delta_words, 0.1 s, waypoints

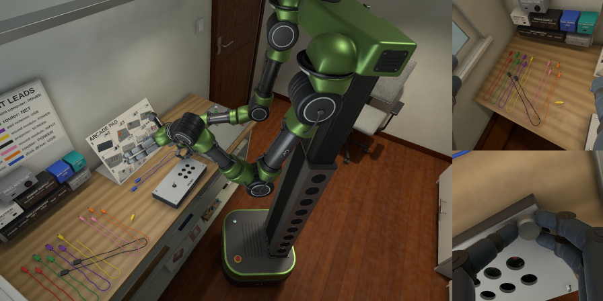R -159 1123 1028, 1 100 0, 78 -1 63, 15, tips 0 -17 144, 12 16 146, -12 15 146. L -254 662 634, -85 53 -9, 12 34 93, 126, tips 0 75 145, 12 -75 147, -12 -74 146. Base. Camera 1184, 5 72 70, 100 -7 0

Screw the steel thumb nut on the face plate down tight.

R left 1 up 1 away 1 cw 3 tipleft 1 close 14t500515494i500491496m500491496 L away 1 tipaway 0t500499500i500500500m500500500 B500500500
